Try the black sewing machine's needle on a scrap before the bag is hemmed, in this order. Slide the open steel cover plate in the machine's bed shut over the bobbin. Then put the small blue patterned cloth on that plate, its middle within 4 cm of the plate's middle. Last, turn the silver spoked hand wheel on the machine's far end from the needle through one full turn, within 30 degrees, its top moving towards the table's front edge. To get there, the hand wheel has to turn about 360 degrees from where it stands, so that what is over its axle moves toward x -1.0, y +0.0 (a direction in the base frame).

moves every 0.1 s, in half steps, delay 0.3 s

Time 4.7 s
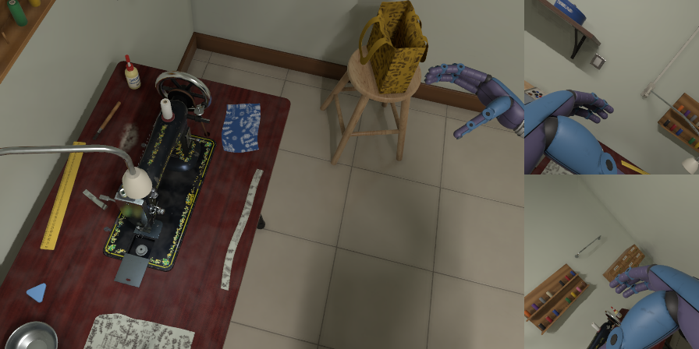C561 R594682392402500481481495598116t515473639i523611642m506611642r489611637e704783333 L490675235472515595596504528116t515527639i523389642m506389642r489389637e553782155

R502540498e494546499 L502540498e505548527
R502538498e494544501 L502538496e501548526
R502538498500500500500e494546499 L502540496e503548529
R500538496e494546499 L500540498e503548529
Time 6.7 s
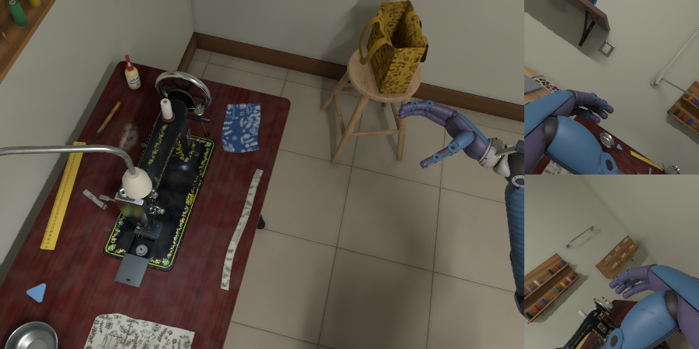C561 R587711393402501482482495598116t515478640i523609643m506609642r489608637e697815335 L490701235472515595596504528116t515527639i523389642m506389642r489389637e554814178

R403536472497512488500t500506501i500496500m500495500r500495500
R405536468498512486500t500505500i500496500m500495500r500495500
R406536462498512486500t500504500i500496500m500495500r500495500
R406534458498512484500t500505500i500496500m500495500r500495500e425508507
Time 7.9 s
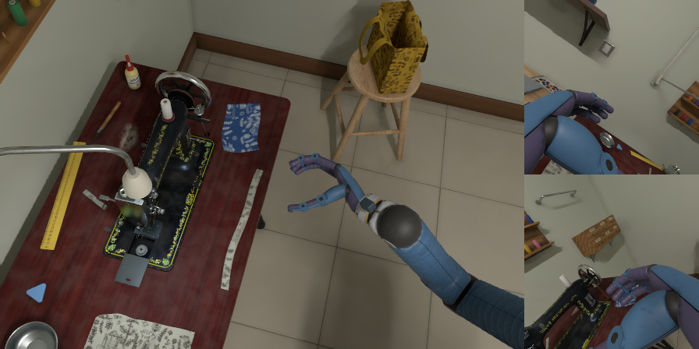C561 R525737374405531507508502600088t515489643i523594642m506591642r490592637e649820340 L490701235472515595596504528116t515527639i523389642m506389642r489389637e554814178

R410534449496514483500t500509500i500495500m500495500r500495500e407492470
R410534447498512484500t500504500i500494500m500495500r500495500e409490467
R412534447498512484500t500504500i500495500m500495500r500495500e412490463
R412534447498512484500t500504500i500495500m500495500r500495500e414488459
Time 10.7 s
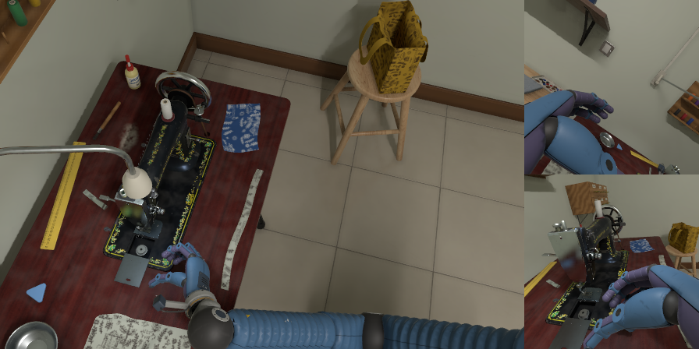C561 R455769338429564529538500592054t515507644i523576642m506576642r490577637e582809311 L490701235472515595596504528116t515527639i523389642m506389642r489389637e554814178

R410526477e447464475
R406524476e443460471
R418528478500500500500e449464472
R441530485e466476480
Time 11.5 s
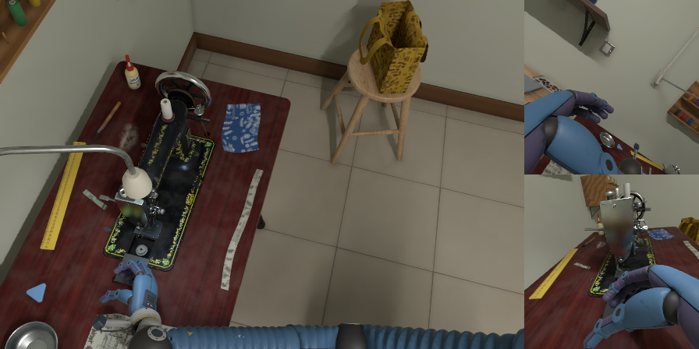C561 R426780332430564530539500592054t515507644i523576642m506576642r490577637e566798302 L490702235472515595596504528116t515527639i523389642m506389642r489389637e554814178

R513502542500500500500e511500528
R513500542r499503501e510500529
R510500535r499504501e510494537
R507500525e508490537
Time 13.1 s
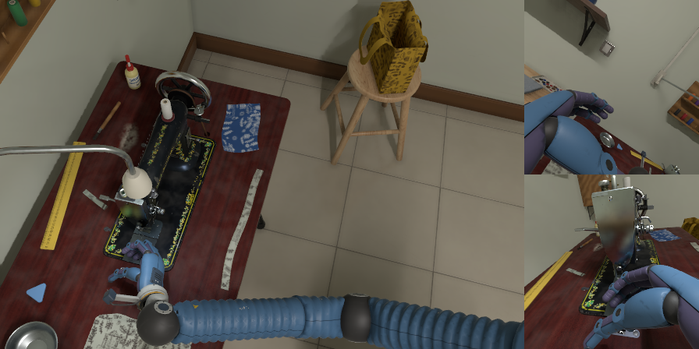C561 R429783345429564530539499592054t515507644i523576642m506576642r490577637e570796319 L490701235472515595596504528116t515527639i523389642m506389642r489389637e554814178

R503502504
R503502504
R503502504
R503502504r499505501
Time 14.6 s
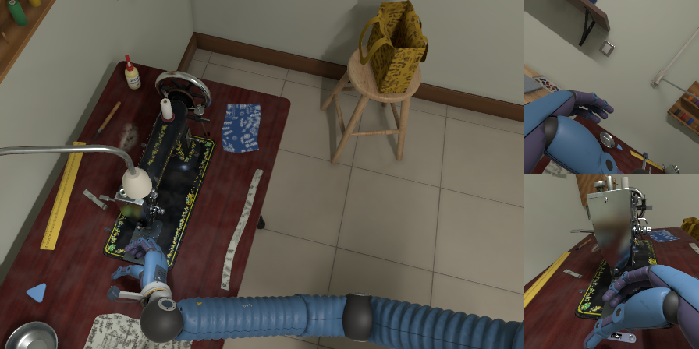C561 R432782347430564530539499592054t515507644i523576642m506576642r489580639e573797320 L490701235472515595596504528116t515527639i523389642m506389642r489389637e554814178

R604460519r501494499e562526536
R601464533500498498500e565520544
R597466546500490496500e572514555
R591468560505480491500r500499500e582504573
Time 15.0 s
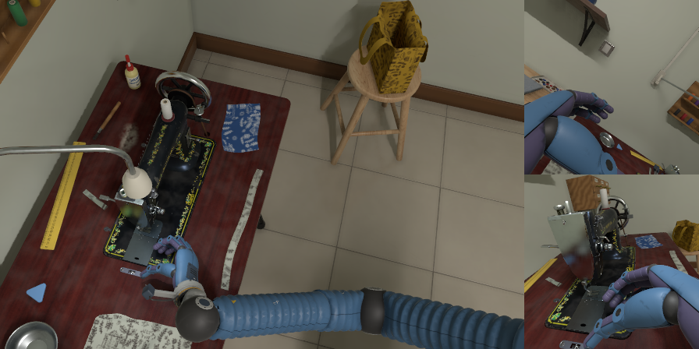C561 R451776346429564530539500592054t515507644i523576642m506576642r489580638e584804326 L490701235472515595596504528116t515527639i523389642m506389642r489389637e554814178

R584472569508472487500e588494583
R570478573506468487500e588484585
R558482572506466485500e586476583
R548484570508464485500e581470578
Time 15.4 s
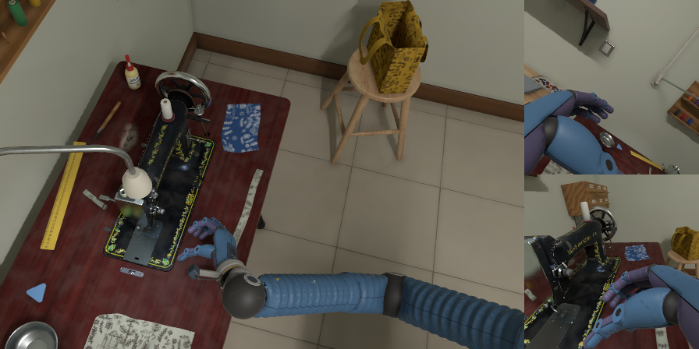C561 R471769356429566525531497595054t515507644i523576642m506576642r489577638e600807338 L490701235472515595596504528116t515527639i523389642m506389642r489389637e554814178

R542486570508464485500e578466574
R536490567506466485500e574462570
R532490566506466487500e569456565
R528492566506466487500e565454560
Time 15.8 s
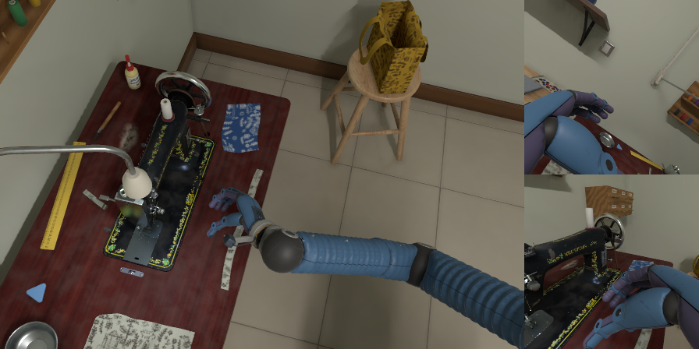C561 R484766371432572511506490599054t515507644i523576642m506576642r490577638e619802357 L490701235472515595596504528116t515527639i523389642m506389642r489389637e554814178

R524494567508464487500e559450558
R522494567508464487500e554448553
R520496565506466487500e546446550
R518498565506466487500
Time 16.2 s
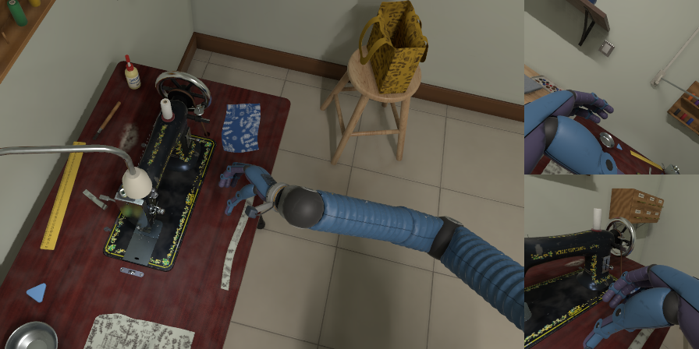C561 R491766385439579498479486597054t515507644i523576642m506576642r490577638e634793371 L490701235472515595596504528116t515527639i523389642m506389642r489389637e554814178

R514500566508466485500
R514500568508466485500
R512502568508466487500
R510504568506466487500
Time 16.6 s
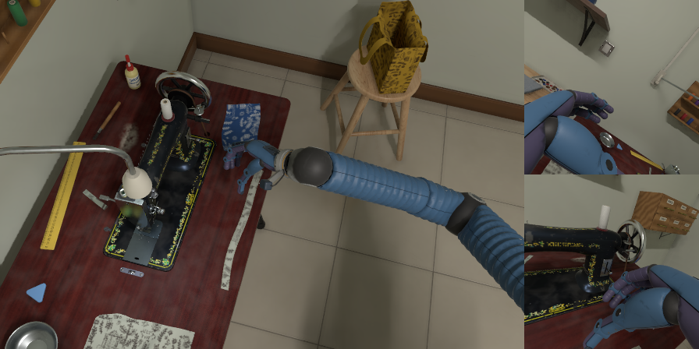C561 R496767399450586488453485587054t515507644i523576642m506576642r489577638e644781382 L490701235472515595596504528116t515527639i523389642m506389642r489389637e554815178

R508504569506466487500
R507506573508466487500
R507510575508464487500
R505514577508464487500
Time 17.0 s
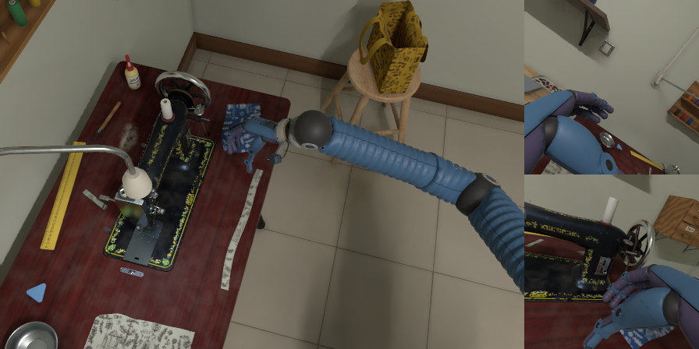C561 R499768414464591481431487571054t515507644i523576642m506576642r489577638e648769390 L490701235472515595596504528116t515527639i523389642m506389642r489389637e554814178

R500518581508466487500
R495526586508468487500
R494534580508472487500
R492536564507478491500
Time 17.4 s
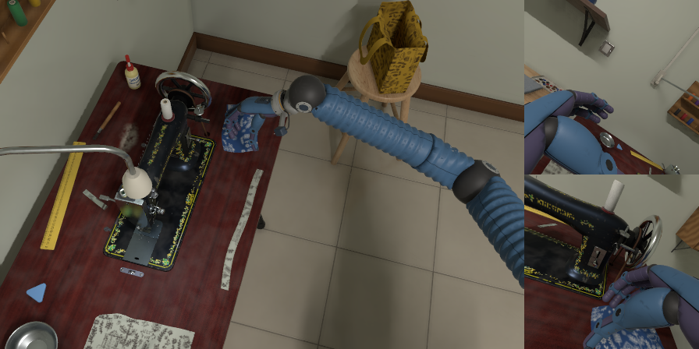C561 R501772430479595478413492550054t515507644i523576642m506576642r489577638e643761393 L490701235472515595596504528116t515527639i523389642m506389642r489389637e554814178

R491534543505486495500
R491530525
R492524513
R498510504502500500500
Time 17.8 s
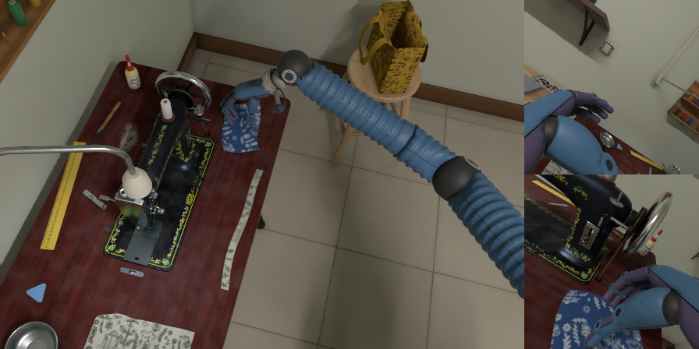C561 R500780447492598479405499530054t515507644i523576642m506576642r489577638e629757393 L490701236472515595596504528116t515527639i523389642m506389642r489389637e554815178

hold
R502494498
hold
hold
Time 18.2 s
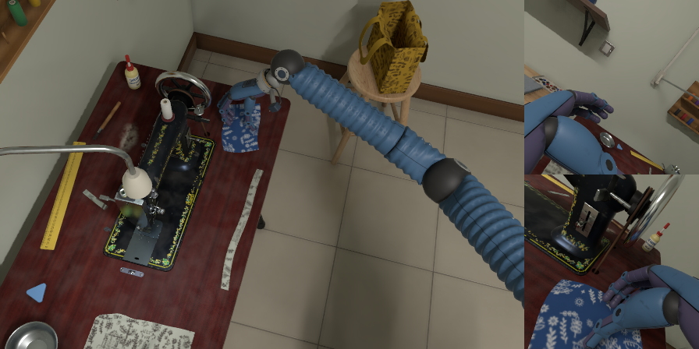C561 R498786451494598480404500527054t515507644i523576642m506576642r489577638e624757392 L490701235472515595596504528116t515527639i523389642m506389642r489389637e554815178

R500494498
R500492496
hold
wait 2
R502496498
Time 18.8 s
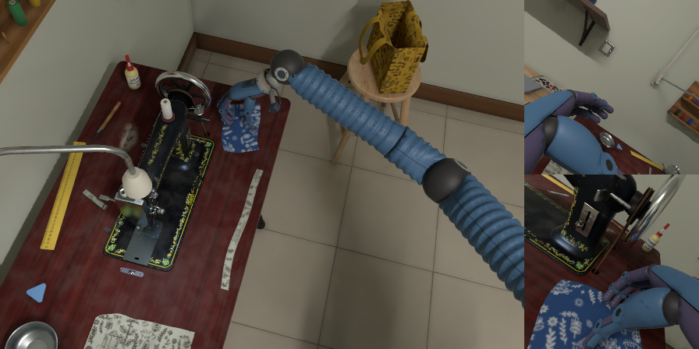C561 R498786451494598480404500527054t515507644i523576642m506576642r489577638e624757392 L490701235472515595596504528116t515527639i523389642m506389642r489389637e554814178

R502500498
R502502496
R500502496
R500500498
R502502498
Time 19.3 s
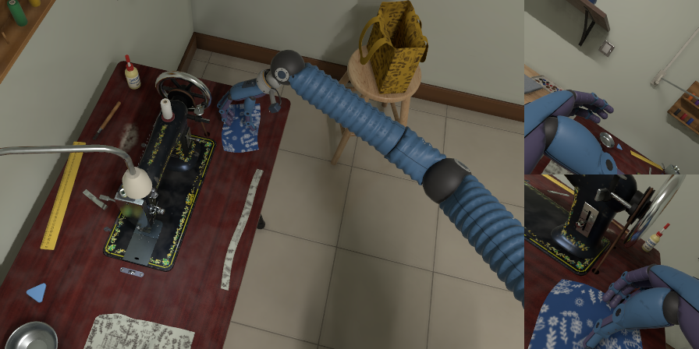C561 R498786451494598480404500528054t515507644i523576642m506576642r489577638e625757392 L490701235472515595596504528116t515527639i523389642m506389642r489389637e554814178

R502504498
Rt499500500
Rm500501501
hold
Rt499500500
Rm500501502
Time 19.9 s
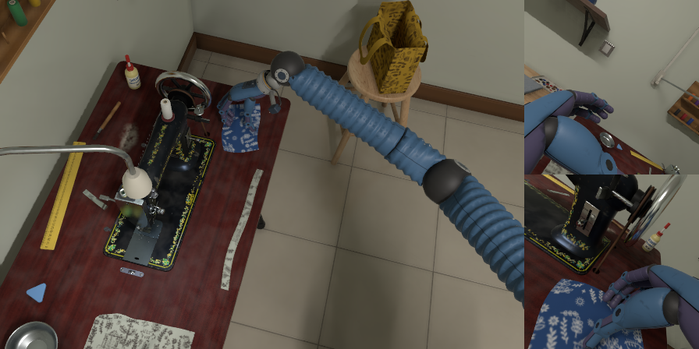C561 R498787451494598480404499527054t516507644i523576642m506576641r489577638e624758391 L490701235472515595596504528116t515527639i523389642m506389642r489389637e554814178

hold
Rt498500500
hold
R502502496t499503500i500497500m500498501r500497500
Rt500505500i500495500m500495500r500495500
Ri500495500r500495500
Rt500505500i500495500m500495500r500495500
Rt500505500i500495500m500495500r500495500
Rt500505500i500495500r500495500
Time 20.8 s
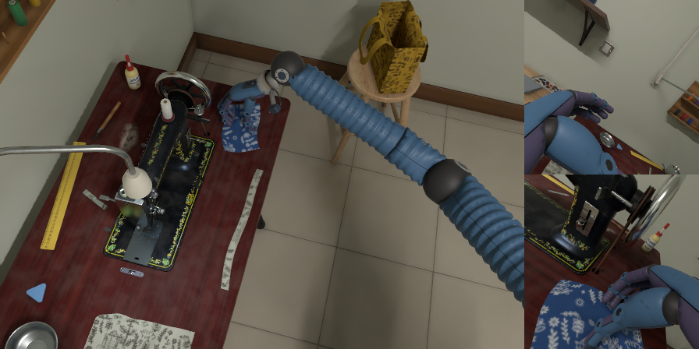C561 R498786451494598480404499528047t515510644i523572642m506573642r490573638e625758391 L490701235472515595596504528116t515527639i523389642m506389642r489389637e554815178

Rt500505500i500495500m499496500r500495500
Rt499505500i500495500m500496500r500495500
R500500496t499505500i500495500m500496500r500495500
Rt499505500i500495500m500496501r500495500
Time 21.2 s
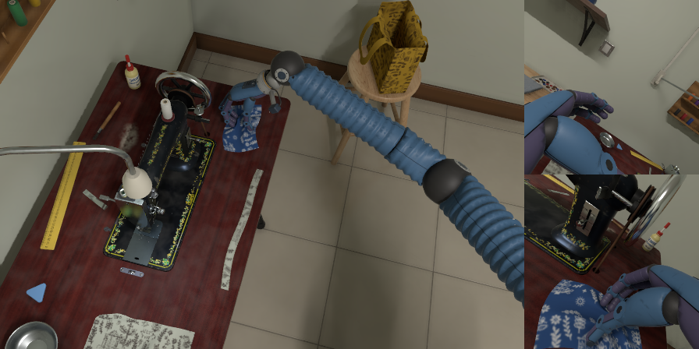C561 R498786451494598480404500528037t515515644i523566642m506567642r490567638e625758391 L490701235472515595596504528116t515527639i523389642m506389642r489389637e554815178

R500502498t499505500i500495500m500496501r500495500
Rt500505500i500495500m500496500r500495500
Rt500505500i500495500m500495500r500495500
R502502496t500505500i500495500m500495500r500495500
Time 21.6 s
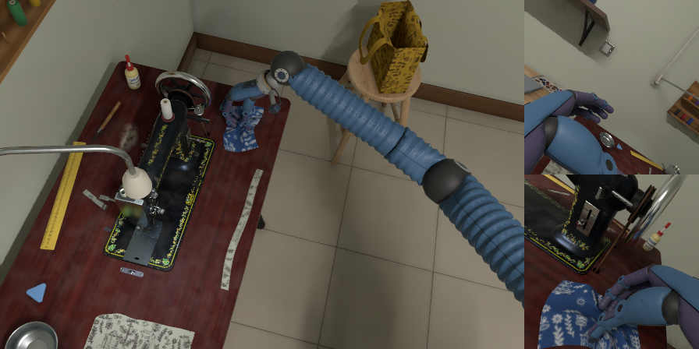C561 R498786451494598480404500528026t515520644i523559642m506562642r490560638e624758391 L490701235472515595596504528116t515527639i523389642m506389642r489389637e554815178

Rt500505500i500495500m500496500r500495500
Rt499505500i500495500m500496501r500495500
Rt499505500i500495500m500496501r500495500
Rt499505500i500495500m500496501r500495500
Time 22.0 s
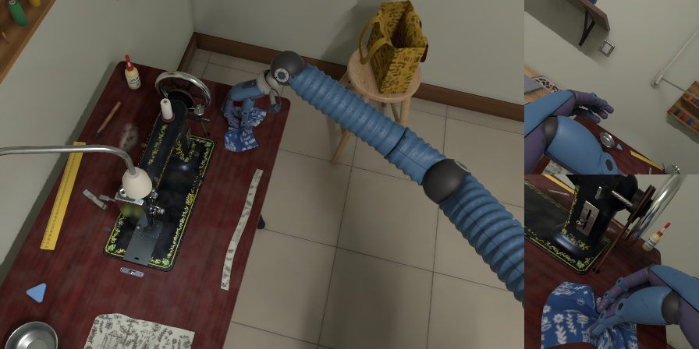C561 R498786451494598480404500528016t515524644i523553642m506556642r490554638e624758391 L490701235472515595596504528116t515527639i523389642m506389642r489389637e554814178

Rt500505500i500494500m500495500r500495500
Rt500505500i500494500m500495500r500495500
Rm500495500r500495500
Rt500505499i500497499m500496500
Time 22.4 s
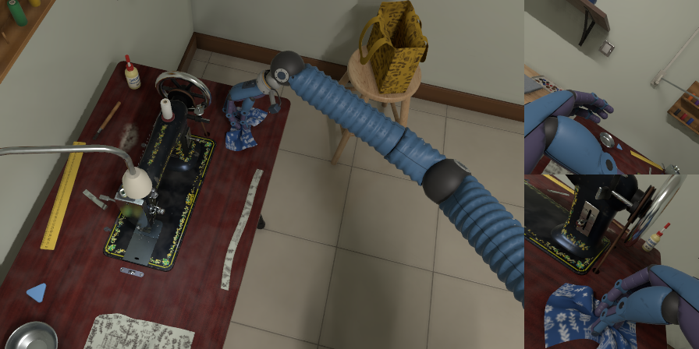C561 R498786451494598480404500528006t515528644i523547643m506551642r490547638e624758391 L490701235472515595596504528116t515527639i523389642m506389642r489389637e554814178

Rm500495500
Rt500501500
Rm500498500
Rt500506500i498495498
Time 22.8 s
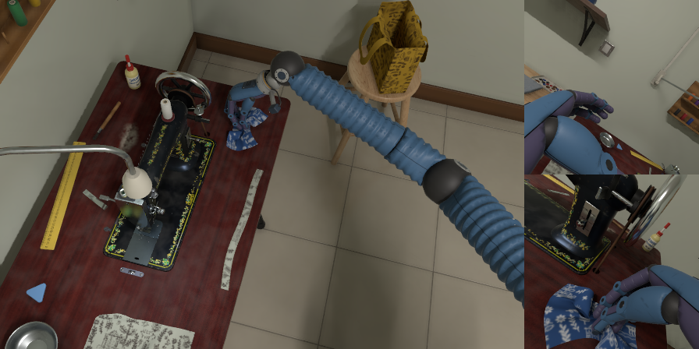C561 R498786451494598480404500528000t515530644i524544643m506546642r490542638e624758391 L490701235472515595596504528116t515527639i523389642m506389642r489389637e554814178

Rt501512500i497493497m499498499
Rt501516499i497491496m499497498
Rt501516499i497491496
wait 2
R502478498
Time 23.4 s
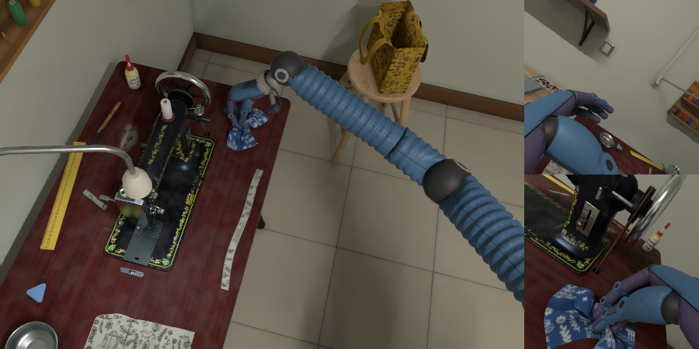C561 R498786451494598480404500528000t515530644i524543643m506545642r490542638e624758391 L490701235472515595596504528116t515527639i523389642m506389642r489389637e554814178

R502454496
R509426495t501513500i497493497m500497499
R515414494t501508500i498495498m500498500
R515424494t501506500i498496498
R513448494m500498499
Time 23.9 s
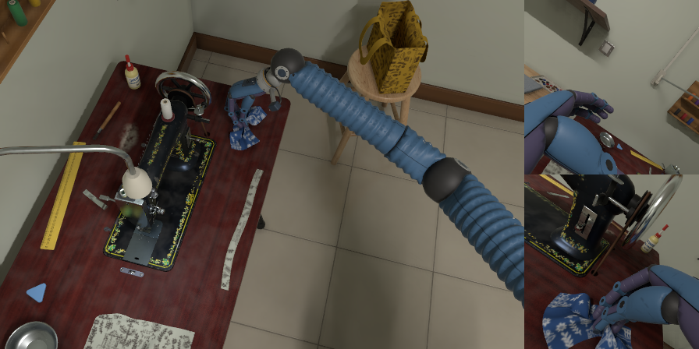C561 R498783451494598480404500528000t514531644i524542643m506545642r490542638e624756392 L490701236472515595596504528116t515527639i523389642m506389642r489389637e554814178

R508472497
hold
hold
R500494496
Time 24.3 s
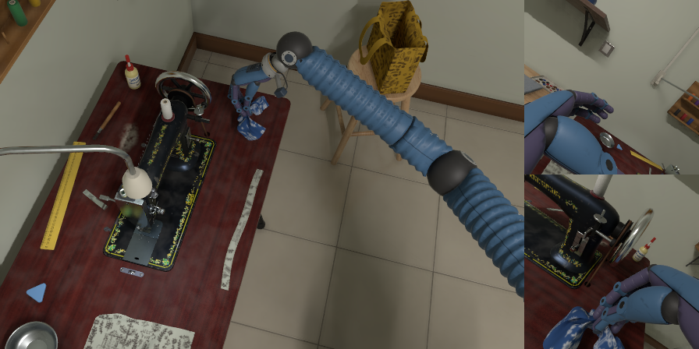C561 R501768450494598480404500528000t514531644i523543643m506546643r490542638e626752394 L490701235472515595596504528116t515527639i523389642m506389642r489389637e554814178

hold
hold
hold
hold
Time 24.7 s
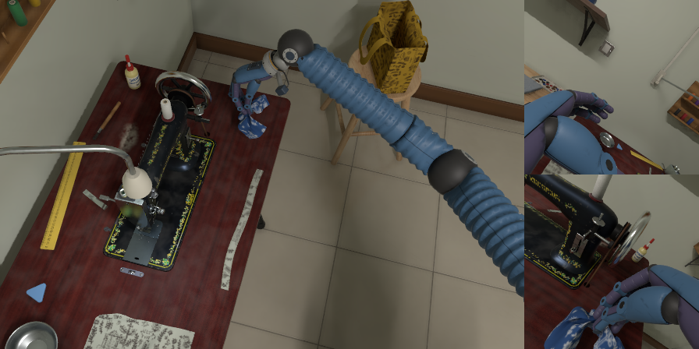C561 R501767450494598480404500528000t514531644i523543643m506546642r490542638e626751394 L490701235472515595596504528116t515527639i523389642m506389642r489389637e554814178

hold
R512484481500506502500
R523470462499512506500
R522464438497520512500
R512468419494528513500t502507500i499495498
R503478412494532513500t502509499i499494497
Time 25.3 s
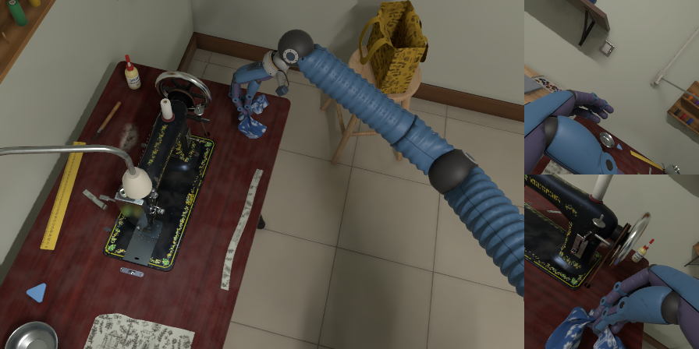C561 R502767449493598480404499529000t514531644i523543643m506546642r490542638e628752395 L490701236472515595596504528116t515527639i523389642m506389642r489389637e554814178

R496482417494534515500t502510499i498494497m500497498
R491488422494534515500t501512499i497493496
R489490426494532515500t501514499i497493496m500496498
R486492430494532515500t502515499i497492496
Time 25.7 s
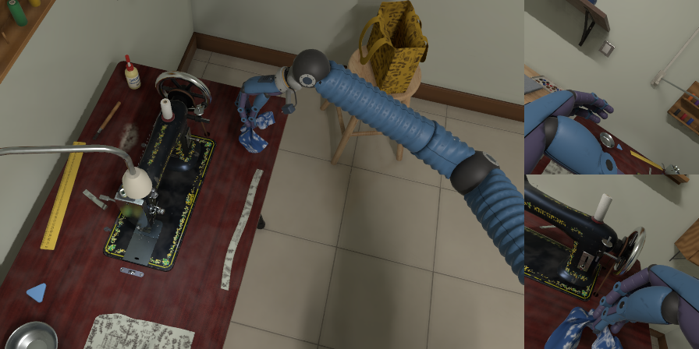C561 R503761434481596480412492547000t514531644i524542643m506546642r490542638e643755396 L490701235472515595596504528116t515527639i523389642m506389642r489389637e554815177

R486492432494532515500
R486494434494534515500
R484496434496534516500i498491496
R482498435496532516500
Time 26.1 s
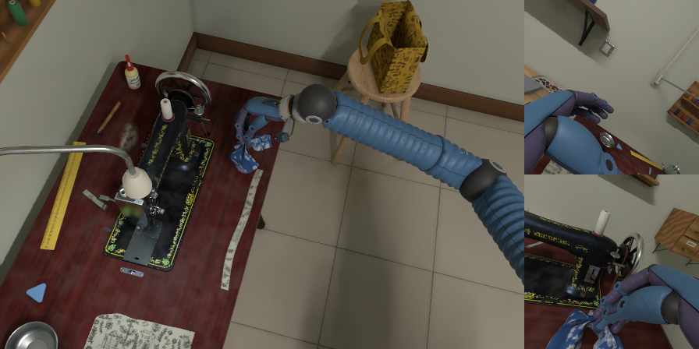C561 R500759418465592483428485568000t514531644i523543643m506546642r490542638e648762393 L490701235472515595596504528116t515527639i523389642m506389642r489389637e554814178

R482498437496532516500
R481498439494534515500
R481500439494534515500e455552458
R479500439496534516500
